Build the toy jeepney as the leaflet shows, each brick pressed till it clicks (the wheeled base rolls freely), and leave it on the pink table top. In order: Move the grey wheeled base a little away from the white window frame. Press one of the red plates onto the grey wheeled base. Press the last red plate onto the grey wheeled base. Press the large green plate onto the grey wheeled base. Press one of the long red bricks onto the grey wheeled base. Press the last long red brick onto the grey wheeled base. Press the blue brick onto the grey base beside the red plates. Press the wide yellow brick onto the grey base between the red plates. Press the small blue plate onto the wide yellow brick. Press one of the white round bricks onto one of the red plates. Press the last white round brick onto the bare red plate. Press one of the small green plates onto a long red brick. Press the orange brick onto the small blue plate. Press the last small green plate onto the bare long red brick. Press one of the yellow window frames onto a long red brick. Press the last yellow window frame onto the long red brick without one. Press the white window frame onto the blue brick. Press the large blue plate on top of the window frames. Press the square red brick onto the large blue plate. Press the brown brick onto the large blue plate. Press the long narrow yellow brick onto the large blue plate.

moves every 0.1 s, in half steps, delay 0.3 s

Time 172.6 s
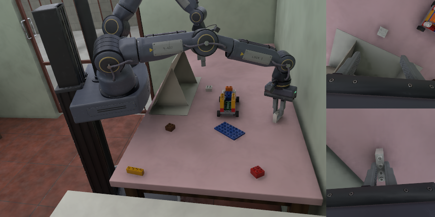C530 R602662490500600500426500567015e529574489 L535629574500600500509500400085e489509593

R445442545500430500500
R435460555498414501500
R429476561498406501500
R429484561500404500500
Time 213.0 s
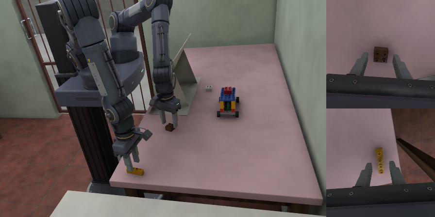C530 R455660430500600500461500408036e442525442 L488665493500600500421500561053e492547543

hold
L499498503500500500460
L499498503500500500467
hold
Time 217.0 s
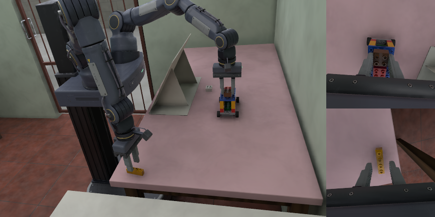C530 R455660430500600500461500408036e442525442 L553639505500600501403500525030e511551564

L497506504
hold
L495502503
L497502502
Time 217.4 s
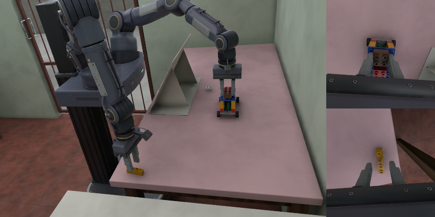C530 R455660430500600500461500408036e442525442 L553641505500600500403500525030e511552563

hold
L499506503
L499510503
L497514504
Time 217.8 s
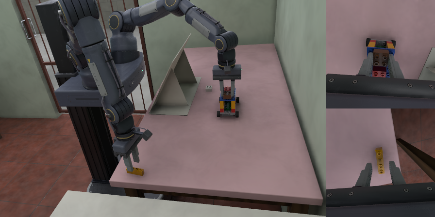C530 R455660430500600500461500408036e442525442 L553642505500600500403500525030e511552563

L497518504
R499498503
hold
hold
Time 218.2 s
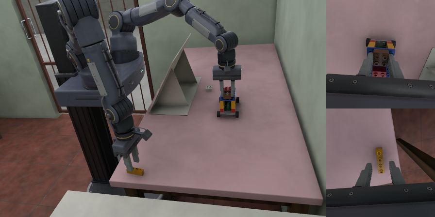C530 R455660430500600500461500408036e442525442 L553643505500600500403500525030e511553563

hold
R501504502 L497506504
R501510502500498500500 L497500504
R499518503500496500500 L498498501
R497524504
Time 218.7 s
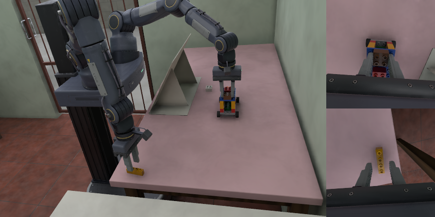C530 R455661430500600500461500408036e443526442 L553643505500600500403500525030e511553563

R497522504
R498512501 L497498504
R498506501
hold
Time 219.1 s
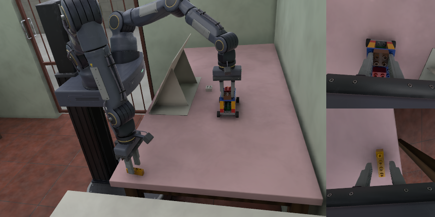C530 R456665430500600500463500407036e445530440 L553643504500600500403500525030e511553563

hold
R499498503499500498464 L499498503500498500510
L499498503500498500509
R498498501500500500500
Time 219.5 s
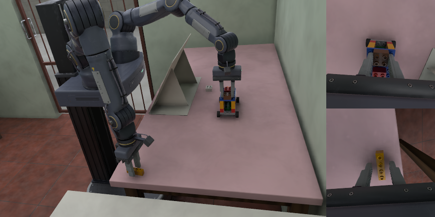C530 R456667430500600500463500407036e445531439 L553643504500600500403500525030e511552563

hold
hold
R499498503
hold
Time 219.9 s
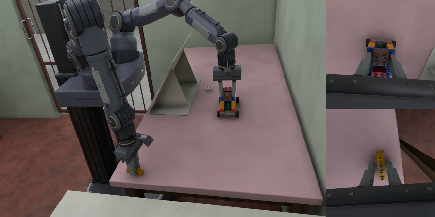C530 R455667430500600500463500407015e445531439 L553643505500600500403500524039e511552563

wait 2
R499482503 L497482502
R504464507 L497466506500498500500
R522446522 L490460526500484500500
R541436541500498500500 L481462552498464501500
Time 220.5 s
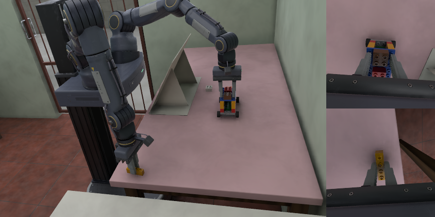C530 R456665430500600500463500407014e444529440 L553642504500600500403500524039e511552563

R562440561 L472468585498440501500
R577450576500498500500 L462476608500422500520
R586462583500496500500 L458482620500412500500
R589468585500496500500 L455486624500408500500
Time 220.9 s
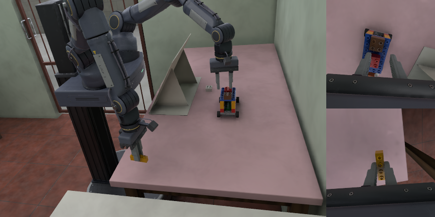C530 R465653438500600500464500407014e447518450 L549634515500600500400500497039e510538572

R589474585500496500500 L455490624501408502500
R588476583500496500500 L457490619501412502500
R592476586500496500500 L457490616500416500500
R590476587 L462490604500426500500
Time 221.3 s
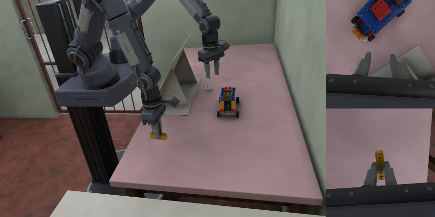C530 R484646456500600500466500406014e459513465 L540631541501600500424500435052e503519586

R589478585502496499500 L473492575501446502500
R592476586 L483496547501466502500
R587478582500496500500 L491498521501484502500
R588478583499496498500
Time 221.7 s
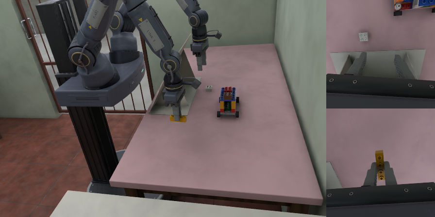C530 R507640478500600500469500405014e468512479 L532629564500600500472500404059e495509596

R587478584501496497500
R589476585502496499500
R588478583500496500500
R588480583
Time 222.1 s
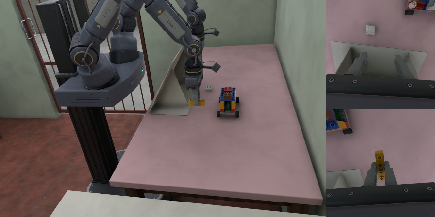C530 R526635496500600500472500404014e476515491 L531629566500600500477500403059e494508597

R589486585499496498500
R586494580
R577510571502496499500
R563526559
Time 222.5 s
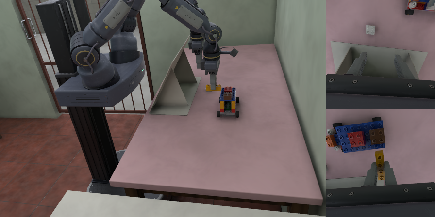C530 R544632513500600499474499403014e484523503 L531629566500600500476500403059e494508597

R538532536
R516530516
R504516503
R499504498
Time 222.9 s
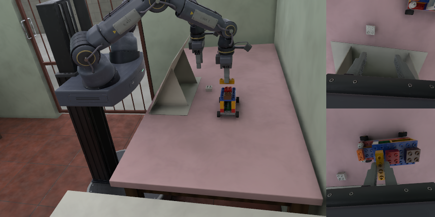C530 R558637526499600500476500403014e492537511 L532629566500600500476500403059e494508597

hold
hold
hold
R497498499
R496498497 L498500497
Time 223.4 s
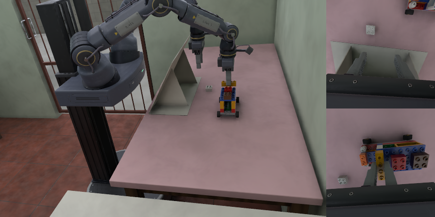C530 R559639526500600500476500403014e493539512 L531629566500600500476500403059e494508597

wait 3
R497500499
R496504500500498500500
R497508502
R498508501
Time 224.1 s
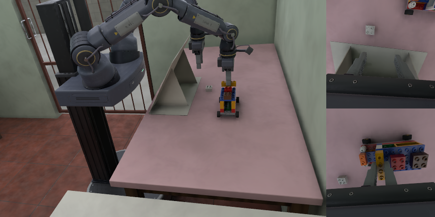C530 R559639526500600500476500403014e493539512 L531629565500600500476500403059e494509596

R499506498
R497506499
R496504500
R494502501
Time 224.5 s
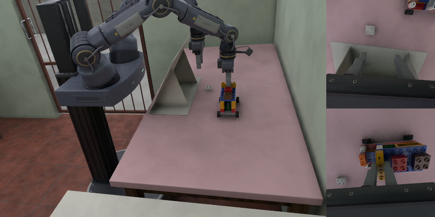C530 R558641526500600500476500403014e494540512 L531629565500600500476500403059e494509596

R496502500
R497504499
R497506499
R497510499
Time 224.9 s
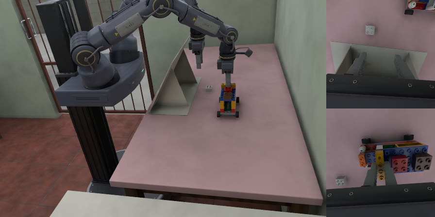C530 R558642526500600500476500403014e494540512 L531629565500600500476500403059e494509596

R497514499
R496518497
R496516497
hold
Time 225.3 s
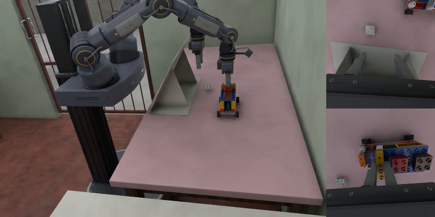C530 R558642526500600500476500403014e494541512 L531629565500600500476500403059e494509596

hold
hold
R497506499
R497500499498500501510
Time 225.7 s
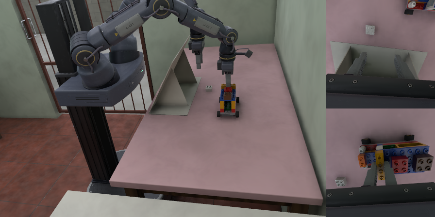C530 R558643526500600500476500403014e494541512 L531629565500600500476500403059e494509596

R497498499498500501509
hold
hold
R497494499
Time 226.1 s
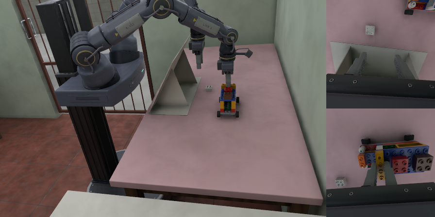C530 R558643526500600500476499403015e494541512 L532629565500600500476500403059e494509596

R497482499
R495470498
R475460489502500499500
R453454474
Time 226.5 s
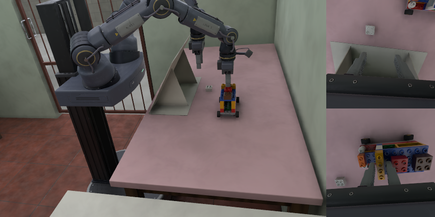C530 R558640526500600499476499403023e493540512 L532629565500600500476500403059e494509596

R425454460
R404460448500500500536
R391464442
R391468440
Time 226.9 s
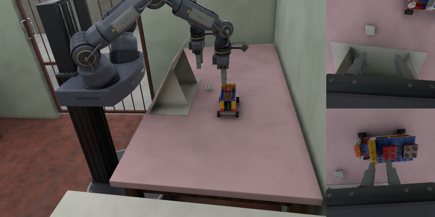C530 R549632521500600500476500403023e487527507 L531629565500600500476500403059e494509596

R398472445
R411476452
R435482466
R459490477
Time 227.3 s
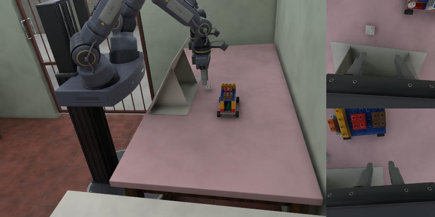C530 R526625508501600500476500403047e471510498 L531629565500600500476500403059e494509596

R481496490
R495498498
hold
R498498501
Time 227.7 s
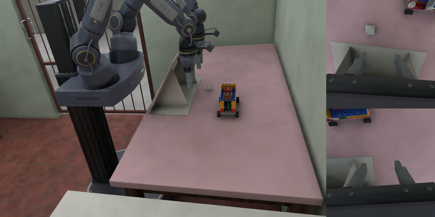C530 R516623503500600500476500403059e465505494 L531629565500600500476500403059e494509596

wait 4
R499500503
hold
R498498501
hold
hold
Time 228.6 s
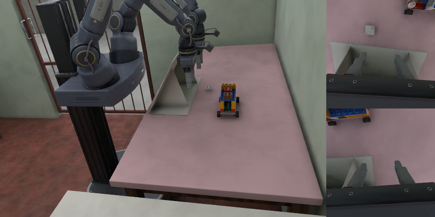C530 R516623503500600500476500403059e465505494 L531629565500600500476500403059e494509596

hold
hold
hold
hold
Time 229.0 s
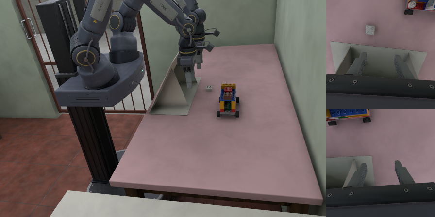C530 R516623503500600500476500403059e465505494 L531629565500600500476500403059e494509596

hold
hold
hold
hold
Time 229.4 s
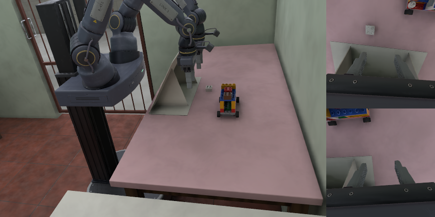C530 R516623503500600500476500403059e465505494 L531629565500600500476500403059e494509596

done
